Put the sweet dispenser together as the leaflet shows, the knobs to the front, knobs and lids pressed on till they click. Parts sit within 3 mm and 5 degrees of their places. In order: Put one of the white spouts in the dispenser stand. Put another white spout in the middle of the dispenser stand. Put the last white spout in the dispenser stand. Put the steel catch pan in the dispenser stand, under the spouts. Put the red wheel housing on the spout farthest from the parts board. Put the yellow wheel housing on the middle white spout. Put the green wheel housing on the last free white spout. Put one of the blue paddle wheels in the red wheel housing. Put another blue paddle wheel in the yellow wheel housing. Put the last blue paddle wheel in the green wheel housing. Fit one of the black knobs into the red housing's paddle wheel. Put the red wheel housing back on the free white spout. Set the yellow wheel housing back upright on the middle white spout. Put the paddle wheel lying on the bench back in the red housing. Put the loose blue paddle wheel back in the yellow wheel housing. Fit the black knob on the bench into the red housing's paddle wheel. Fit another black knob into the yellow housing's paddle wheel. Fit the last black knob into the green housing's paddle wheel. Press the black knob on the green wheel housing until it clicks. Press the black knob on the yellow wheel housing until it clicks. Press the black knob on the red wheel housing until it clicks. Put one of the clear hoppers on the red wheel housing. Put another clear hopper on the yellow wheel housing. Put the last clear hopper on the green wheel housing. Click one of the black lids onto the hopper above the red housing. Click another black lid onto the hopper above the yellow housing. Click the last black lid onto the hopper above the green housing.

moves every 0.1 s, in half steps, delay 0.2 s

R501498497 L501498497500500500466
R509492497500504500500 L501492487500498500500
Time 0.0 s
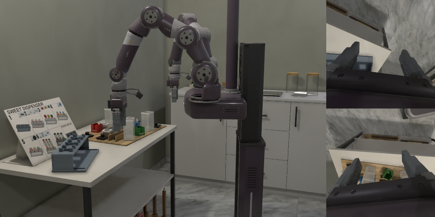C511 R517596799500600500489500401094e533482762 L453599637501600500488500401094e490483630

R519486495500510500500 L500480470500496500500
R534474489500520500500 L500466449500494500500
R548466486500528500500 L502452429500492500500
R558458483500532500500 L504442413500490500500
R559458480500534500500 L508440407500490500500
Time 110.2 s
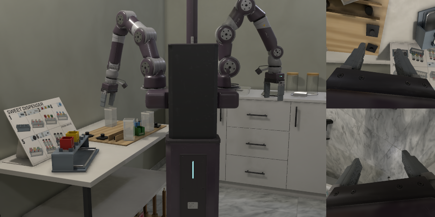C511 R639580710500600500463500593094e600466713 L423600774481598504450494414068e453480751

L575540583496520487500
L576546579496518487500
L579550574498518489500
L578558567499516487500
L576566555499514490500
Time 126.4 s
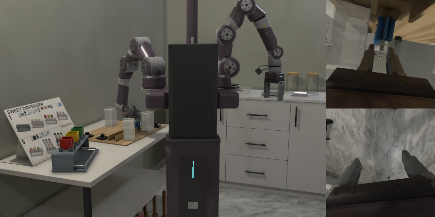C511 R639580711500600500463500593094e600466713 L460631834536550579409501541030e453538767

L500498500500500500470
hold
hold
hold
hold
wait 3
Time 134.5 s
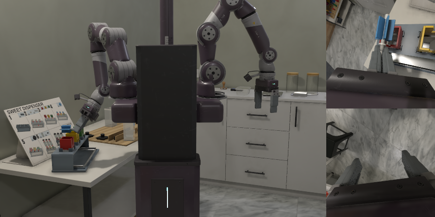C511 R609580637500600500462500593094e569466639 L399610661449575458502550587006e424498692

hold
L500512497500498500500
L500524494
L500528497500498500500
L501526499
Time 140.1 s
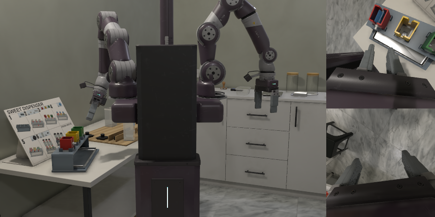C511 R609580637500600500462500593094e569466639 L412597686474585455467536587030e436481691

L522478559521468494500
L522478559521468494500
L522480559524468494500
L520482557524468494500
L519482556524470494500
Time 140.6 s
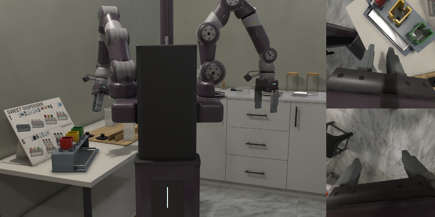C511 R609580637500600500462500593094e569466639 L418591701489594467444522580030e438477688

L519484556527470494500
L519484556527470494500
L519486556527472494500
L518486557528472495500
L516486559528472495500
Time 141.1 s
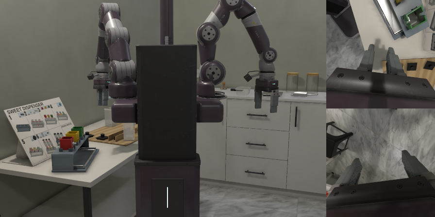C511 R609580637500600500462500593094e569466639 L423587716500599487424508565030e440474685

L518488557528472495500
L518488557530472497500
L516488556530472497500
L515488557530474497500
L515492557528474498500
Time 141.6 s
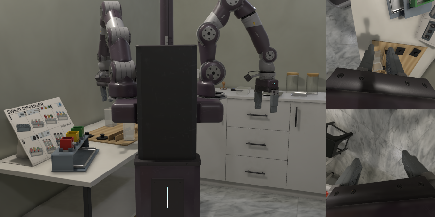C511 R609580637500600500462500593094e569466639 L428584731502599512411497545030e442472683

L516492559530472497500
L516492559530474497500
L515492560531474498500
L515494560530472500500
L513496559530472500500
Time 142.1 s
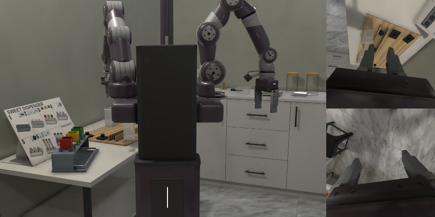C511 R609580637500600500462500593094e569466639 L432583746498593537403490520030e445474684

L515496560530474500500
L516500559530474500500
L515502557528474498500
L515508560528472498500
L516514561528472501500
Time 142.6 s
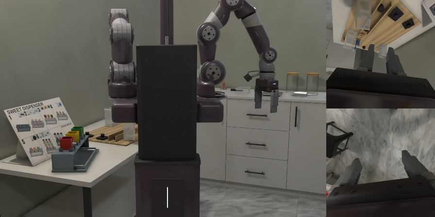C511 R609580637500600500462500593094e569466639 L436583762486581557401488493030e451486683

Re500498500 L516522561528472501500e526574517
L515528560528472501500
L513540556528472501500
L512552551530472503500
L508570541527472502500
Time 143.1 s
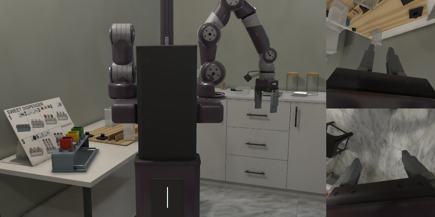C511 R609580637500600500462500593094e569466639 L440589778469565569406492466030e458504690

L506578530524476502500
L502570517517482501500
L503554506511490500500
L500530500
hold
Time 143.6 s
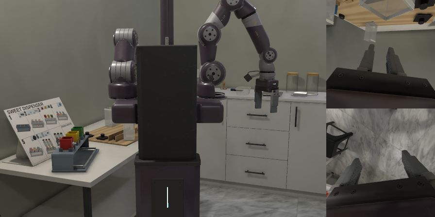C511 R609580638500600500462500593094e569466639 L441606787453551572416499446030e464526699

hold
hold
hold
B505498500
B514495500
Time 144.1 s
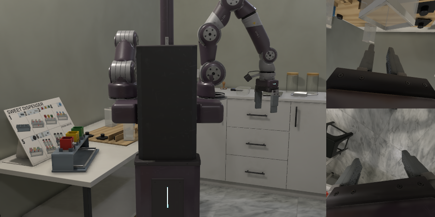C511 R609580637500600500462500593094e570466639 L441609787453550573416500446030e464528699

B524491500
B534487500
L503504506 B543483500
B550480499
B556478499
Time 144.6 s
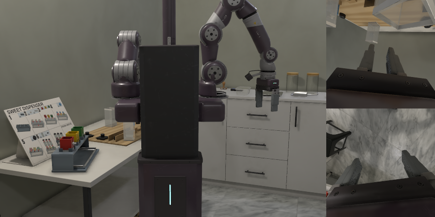C511 R613580648500600500462500593094e575466653 L446609797453550573416500446030e469528713

B561476500
B563475500
B564475500
B565475499
B562476499
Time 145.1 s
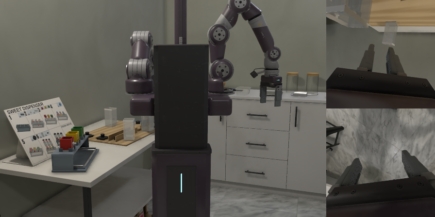C511 R627580679500600500463500593094e589466685 L459609828453550573416500446030e483528745

B559477500
B553480500
B545483500
B539485500
B529488500
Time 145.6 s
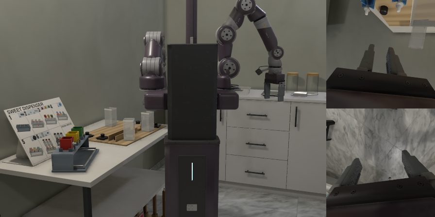C511 R640581710500600499463501593094e601466713 L473609860453550573416500446030e495527774

B519492500
B509497500
hold
hold
hold
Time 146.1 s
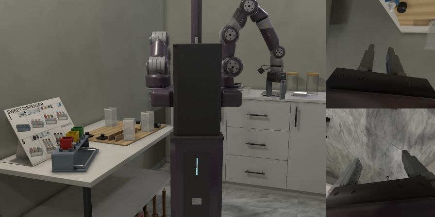C511 R645581721500600500463500593094e605466722 L478609871453550573416500446030e499527783

hold
hold
hold
hold
hold
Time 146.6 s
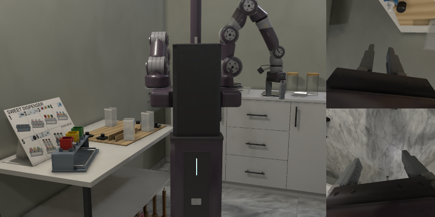C511 R644580721500600500463500593094e605466722 L477609870453550573416500446030e499528783

L500512497
L500530497
L500548497
L501558499
L503552497
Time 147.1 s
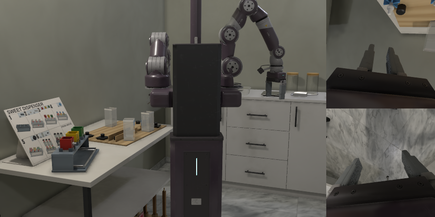C511 R644580720500600500463500593094e605466722 L477613870453550573416500446030e499532784

L502540496
L500518497
hold
hold
hold
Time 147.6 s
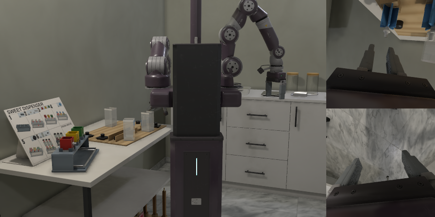C511 R644580721500600500463500593094e605466722 L478624870453550573416500446030e500540786

hold
L487510504
L478520509
L481526506
L491526503
L497522500
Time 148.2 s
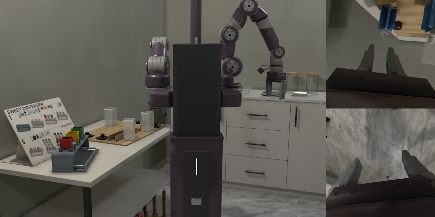C511 R644580720500600500463500593094e605466722 L475627871453550573416500446030e498543787

L499516499
hold
hold
hold
L500500497500500500470
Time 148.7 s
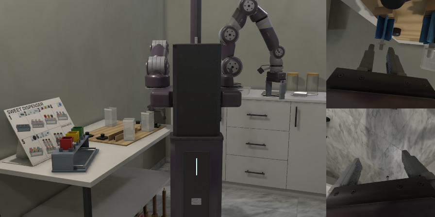C511 R644580721500600500463500593094e605466722 L474631871453550573416500446030e498547787

hold
hold
L499498499
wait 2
L499484499
L499468499
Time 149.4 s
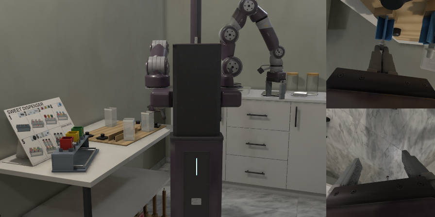C511 R644580721500600500463500593094e605466722 L474631871453550573416500446007e498547787

L499454496
L497444494497502500500
L496424493494506503500
Re500502500 L496414490493508501500e491420476
L497440491496504501500
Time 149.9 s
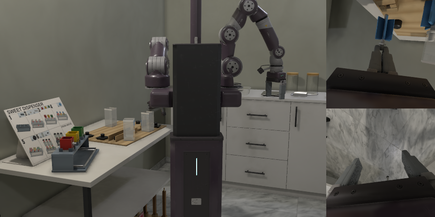C511 R644580721500600500463500593094e605466722 L474621870454551573415499447007e497534785

hold
L497496500
hold
L497492497497502500500
L493456484491508503500
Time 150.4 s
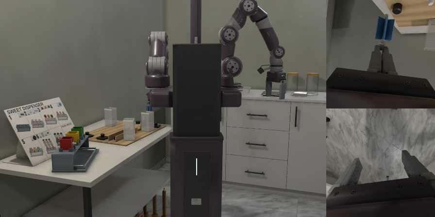C511 R644580720500600500463500593094e604466722 L474611869456552573414497450007e496528783

L490420471484514504500
L485406457481518504500
L479408445480520505500
L475416435476522506500
L471426428474524508500
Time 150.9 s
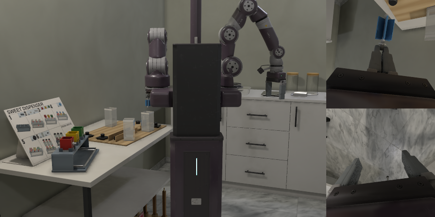C511 R644580720500600500463500593094e605466722 L472595863463559572409490461007e492507773

L469436422473524506500
L466446417471524507500
L466456411471526507500
L466466411471526507500
L465474412471526507500
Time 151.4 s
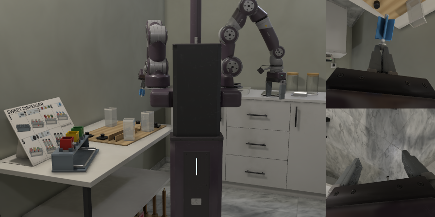C511 R644580720500600500463500593094e605466722 L465578843474572564404477486007e487484756

L464480411471526507500
L465486412471526507500
L465490412471526507500
L466496414471526507500
L466500411471526507500
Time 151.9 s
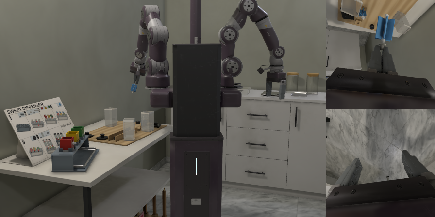C511 R644580720500600500463500593094e605466722 L456571820483585550405472516007e482468748

L466504411471524507500
L465506410471524507500
L465508410470526506500
L464508411469526507500
L462508412470526509500
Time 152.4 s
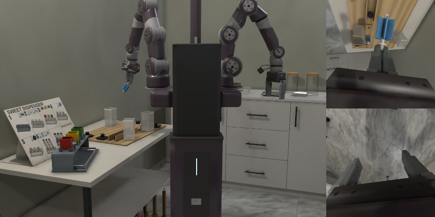C511 R644580720500600500463500593094e605466722 L448570797488594532414473544007e480462742

L462508412470526509500
L465508412471526507500
L465510412470526509500
L465512412470526509500
L465512412470526509500e490506493
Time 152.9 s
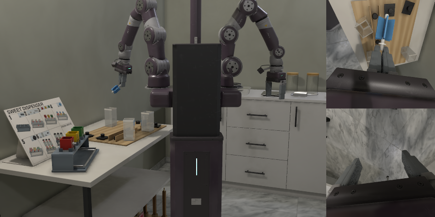C511 R644580720500600500463500593094e605466722 L439572775487598512430483569007e479462738

L465514412471526507500e488506492
L464516414471526507500e485508495
Re506496500 L461518411470526509500e479508498
L461518408470526509500
L462518409470526509500
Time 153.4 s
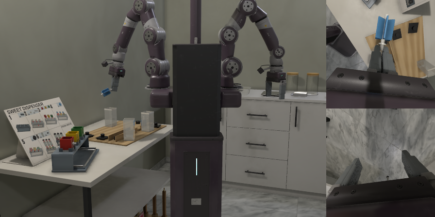C511 R644580720500600500463500593094e604466722 L430576752482598492449498586007e474464736

L461520408470526509500
L460524407471528510500
L458526405471528510500
L458528405470526509500
L458530405473524509500
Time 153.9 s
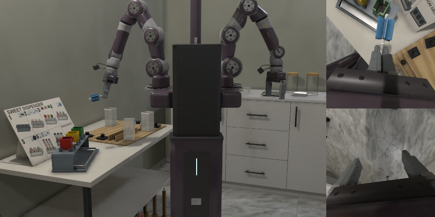C511 R644580720500600500463500593094e605466722 L419583728471592475471517594007e466469733

L458536402473524509500
L458540402474524508500
L460544407474524508500
L462548412477522508500
L465556421480518508500
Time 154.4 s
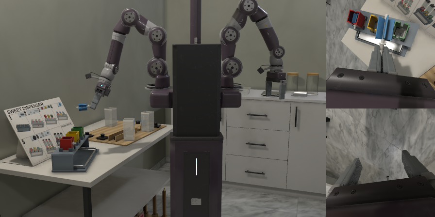C511 R644580720500600500463500593094e605466722 L408593703459583462491537592007e457482724

L470560432483516505500
L480556453490510504500
L490546474494506503500
L496526490
L501508499
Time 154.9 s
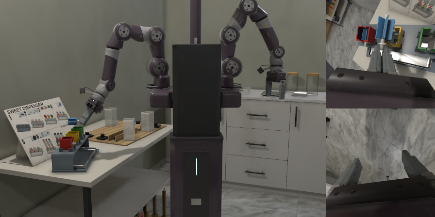C511 R644580720500600500463500593094e605466722 L400608686450576458501549587007e449499715

hold
hold
hold
hold
L500500503
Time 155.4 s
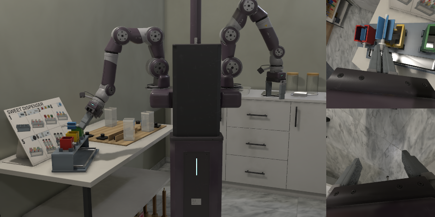C511 R644580720500600500463500593094e605466722 L400610685450575458502550587007e448500715

hold
L500498503
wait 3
L500512506
L501524510
L503528509
L501526504
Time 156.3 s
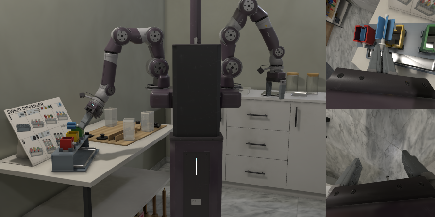C511 R644580720500600500463500593094e605466722 L400612686450575458502550587007e447502715

L501528501
L501532501
L501534501
L500534503
L500528503
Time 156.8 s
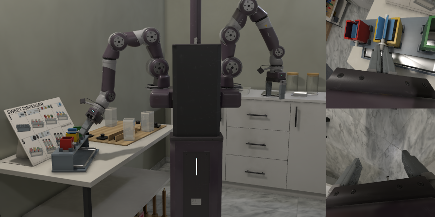C511 R644580720500600500463500593094e605466722 L400620686450575458502550587007e443510714

L501518501
L501508501
hold
hold
L501500501500500500520
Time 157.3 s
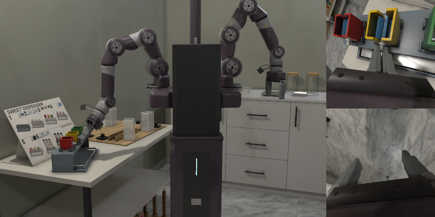C511 R644580720500600500463500593094e605466722 L400626686449575458502550587007e442514714

L500496500
L506482500
L514464503
L518444516503498500500
L519436535506498500523
L523448566513496499500
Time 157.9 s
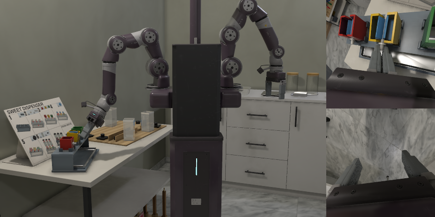C511 R644580720500600500463500593094e605466722 L402619687450576458501549587026e445507715

L532470593519494496500
L537488607523492495500
L537496610527490494500
L538498612529490493500
L538496612530488491500
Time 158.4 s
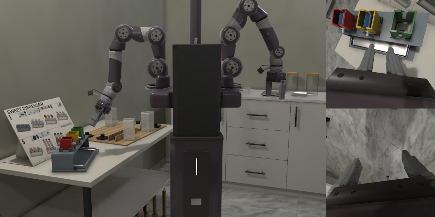C511 R644580720500600500463500593094e605466722 L411611710454583468497534594030e452496728

L540496613534488490500
L540496613536488486500
L540498610535488484500
L540496610535486481500
L539496606533486480500
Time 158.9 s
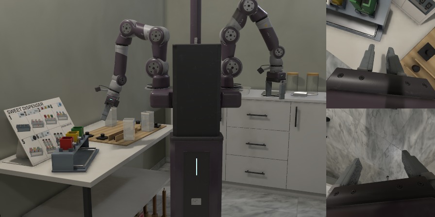C511 R644580720500600500463500593094e605466722 L421610739465593488487508599030e459490739

L540496605532488479500
L539494603533488477500
L539494600532488476500
L539492600529488473500
L537492599527490470500
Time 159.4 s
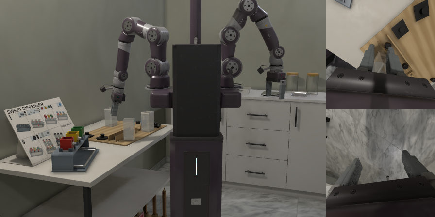C511 R644580720500600500463500593094e605466722 L432609765483598511474485595030e461487747

L539492600525490468500
L539492598524490470500e486510535
L540492599522492468500e489516535
L542490601521492464500
L542488601517494462500
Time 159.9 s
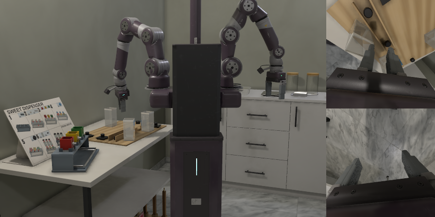C511 R644580720500600500463500593094e605466722 L442608790507595530459475588030e457488757

L542488601517496462500
L543488602514496462500
L544488604513496461500
L546488605510498461500
L544488606508500462500
